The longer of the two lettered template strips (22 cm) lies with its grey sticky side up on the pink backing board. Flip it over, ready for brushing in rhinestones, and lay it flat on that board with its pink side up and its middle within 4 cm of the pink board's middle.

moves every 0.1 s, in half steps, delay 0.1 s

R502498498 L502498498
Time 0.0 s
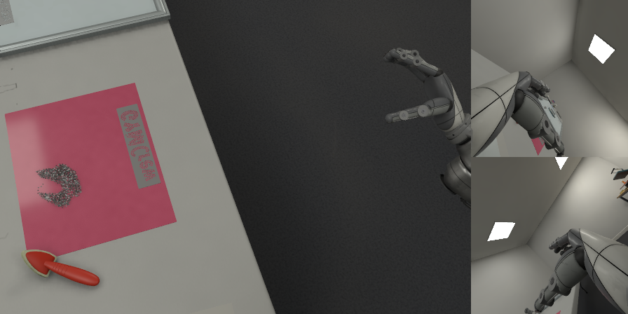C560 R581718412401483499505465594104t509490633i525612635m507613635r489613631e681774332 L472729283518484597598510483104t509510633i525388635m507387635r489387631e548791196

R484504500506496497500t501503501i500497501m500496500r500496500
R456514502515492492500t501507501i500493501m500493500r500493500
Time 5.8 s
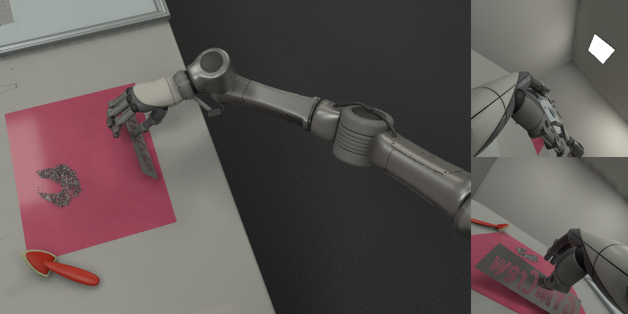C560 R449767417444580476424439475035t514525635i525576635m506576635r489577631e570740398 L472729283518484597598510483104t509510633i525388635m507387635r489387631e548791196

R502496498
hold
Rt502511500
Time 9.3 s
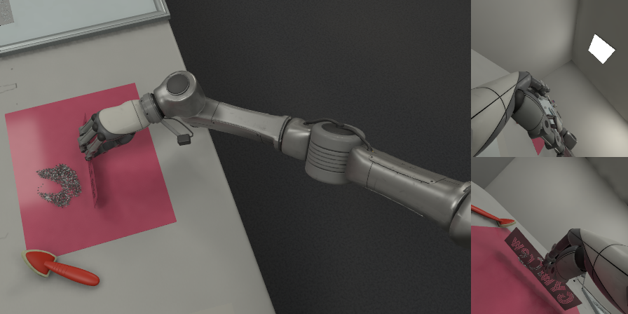C560 R432771404439578487431440460000t519550632i524561637m506559635r489556631e554739387 L472729283518484597598510483104t509510633i525388635m507387635r489387631e548791196

Rt502522489
R502502498t502522489
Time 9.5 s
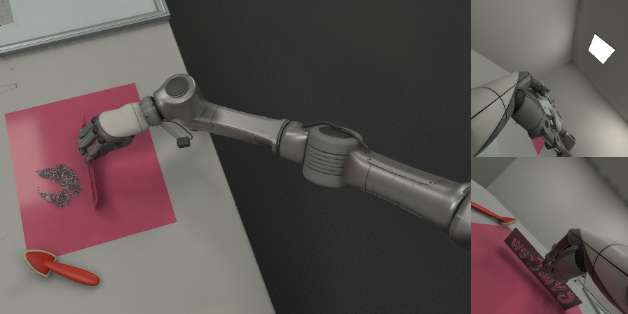C560 R432772404439578487431440460000t519550632i524561637m506559635r489556631e554739386 L472729283518484597598510483104t509510633i525388635m507387635r489387631e548791196

Rt502522489
Rt501522489
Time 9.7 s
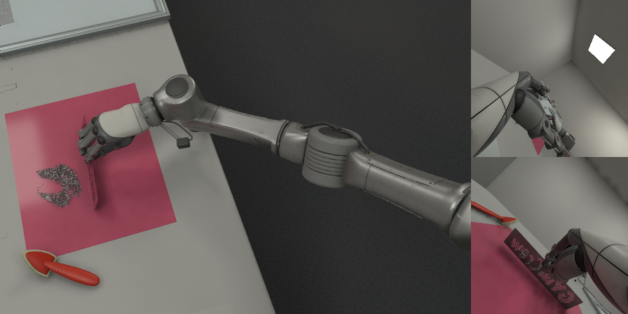C560 R432773404439578487431440460000t519550632i524561637m506559635r489556631e553739386 L472729283518484597598510483104t509510633i525388635m507387635r489387631e548791196

Rt501522489i498482493
Rt501522489
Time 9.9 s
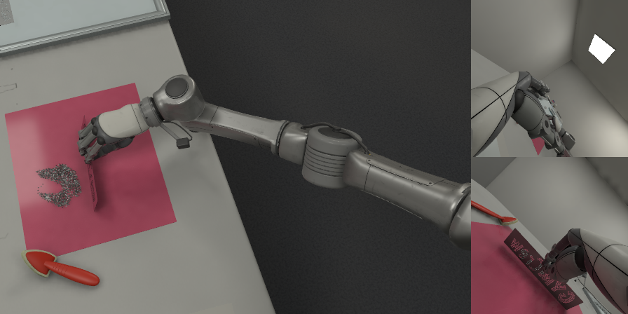C560 R432773404439578487431440460000t519550632i525561637m506559635r489556631e553739386 L472729283518484597598510483104t509510633i525388635m507387635r489387631e548791196

R504498499t501522489
R506496499t501521489i497483493
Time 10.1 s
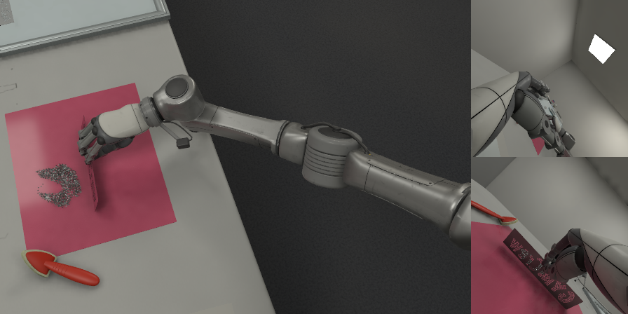C560 R432773405439578487431440460000t519550632i526561637m506559635r489556631e554739386 L472729283518484597598510483104t509510633i525388635m507387635r489387631e548791196

Rt501521489
R504498499t501521489
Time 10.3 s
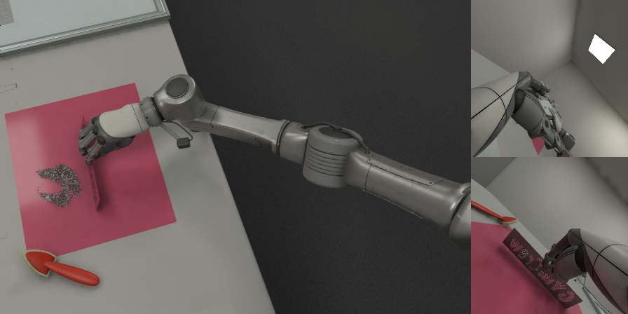C560 R432773405439578487431440460000t519550632i526561637m506559635r489557632e554739386 L472729283518484597598510483104t509510633i525388635m507387635r489387631e548791196

Rt501522489
Rt501522489
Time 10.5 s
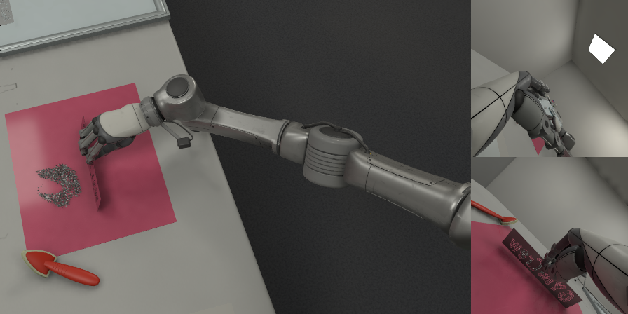C560 R432773405439578487431440460000t519550632i526561637m506559635r489557632e554739386 L472729283518484597598510483104t509510633i525388635m507387635r489387631e548791196

Rt500511495i498492497m500496498r500498499
R504494497t500499500i500499500m500499500r500499500
